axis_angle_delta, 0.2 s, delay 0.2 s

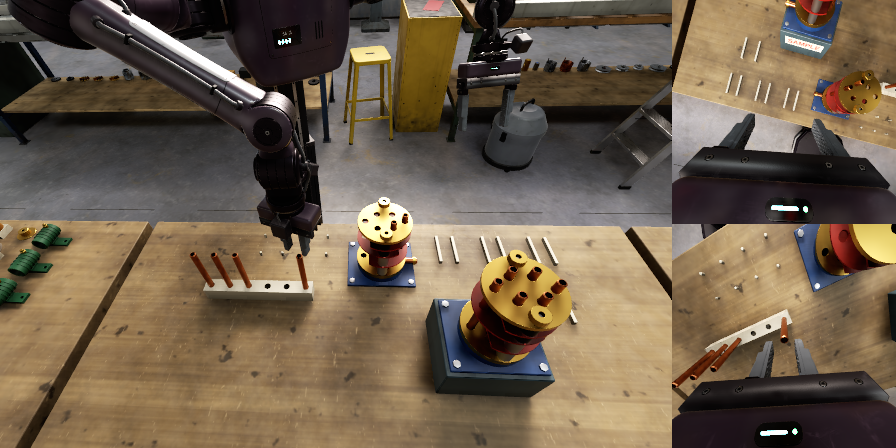R 481 -192 203, 0 0 -100, 76 65 0, 30. L 478 268 349, 37 -13 -92, -34 -94 0, 82. Base. Camera 898 -288 736, -61 28 -75, 46 89 -4

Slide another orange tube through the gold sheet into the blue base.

right position: 0.1 0.1 -0.4; rotation: -0.37 0.14 -0.92 0.6
left position: 0.0 0.1 0.0; rotation: -1.00 0.08 0.04 0.1
base: 0.0 0.0 0.0
